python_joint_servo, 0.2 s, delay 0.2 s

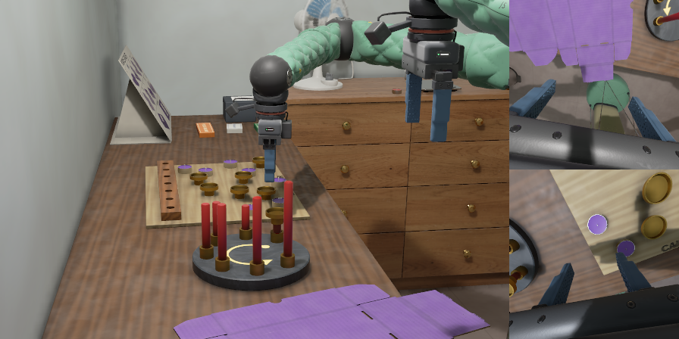R joints 95 50 -96 116 -88 86 -106, 693 -188 112, 0 0 -100, -14 -99 0, 64. L joints 109 67 -82 132 113 -103 68, 517 293 324, 0 0 -100, 0 -100 0, 110. Torso joints 573. Base. Camera 843 1270 548, -8 -96 -28, -100 8 0
right.servo_j([1.660, 0.866, -1.674, 2.024, -1.544, 1.505, -1.851])
right.gripper.move(0.064)
left.servo_j([1.902, 1.175, -1.430, 2.311, 1.968, -1.804, 1.193])
left.gripper.move(0.110)
torso.move(0.573)
base.move(0.000, 0.000, 0.000)

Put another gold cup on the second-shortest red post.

right.servo_j([1.652, 1.024, -1.708, 2.030, -1.572, 1.489, -1.885])
left.servo_j([1.907, 1.172, -1.427, 2.306, 1.975, -1.810, 1.193])
torso.move(0.569)
